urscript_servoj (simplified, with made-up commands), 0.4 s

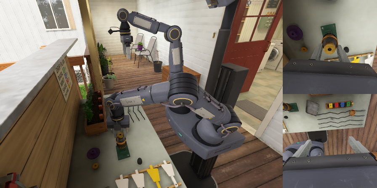R joints -56 15 -72 60 -6 110 -17, 391 -335 484, 0 0 -100, 0 -100 0, 110. L joints -13 53 19 75 -36 68 -63, 534 14 140, 0 0 -100, -96 28 0, 42. Torso joints 569. Base. Camera 568 536 690, -26 -83 -50, -95 31 -3
right: servoj([-0.9715, 0.2583, -1.2587, 1.0437, -0.0964, 1.9207, -0.3024])
right: rq_move(0)
left: servoj([-0.2277, 0.9229, 0.3261, 1.3096, -0.6270, 1.1829, -1.0936])
left: rq_move(157)
set_torso([0.569])
set_base([0.000, 0.000, 0.0000])

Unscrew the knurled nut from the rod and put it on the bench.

left: servoj([-0.1394, 0.9551, 0.4869, 1.3082, -0.7551, 1.2385, -1.8936])
